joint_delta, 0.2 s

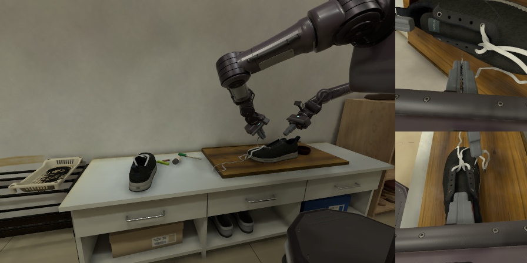R joints 68 37 -100 83 -32 24 -137, 491 -4 556, -6 76 -64, 100 7 0, 0. L joints 53 50 -77 88 -42 7 127, 519 118 536, 19 -63 -75, -10 75 -65, 2. Torso joints 471. Base. Camera -331 704 808, 94 -25 -25, -25 -97 2

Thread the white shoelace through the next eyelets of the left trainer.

R500500500500500500500501 L491510499506507502494501 B500500500
